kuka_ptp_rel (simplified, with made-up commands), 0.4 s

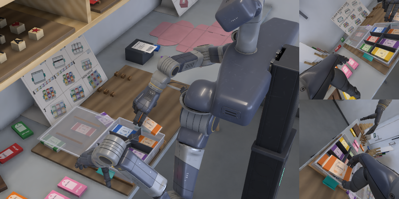R joints 28 59 -84 114 53 -67 -17, 385 47 126, 33 -1 -94, -1 100 -1, 45, tips 15 15 124, 23 76 125, 6 76 126, -10 43 56, -22 42 51. L joints 90 38 -40 115 65 -109 -31, 342 402 173, 0 0 -100, -94 34 0, 96, tips 15 12 123, 21 -106 124, 4 -106 125, -13 -107 122, -28 -104 102. Torso joints 591. Base. Camera -250 1098 1188, 39 -68 -62, -87 -50 0

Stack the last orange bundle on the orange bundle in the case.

R: PTP_REL {A1 -4.32, A2 -0.30, A3 -1.13, A4 -1.74, A5 -4.19, A6 1.31, A7 3.41}
R: GRIP(30.7)
L: PTP_REL {A1 -0.03, A2 0.05, A3 0.03, A4 0.00, A5 0.03, A6 -0.02, A7 0.05}
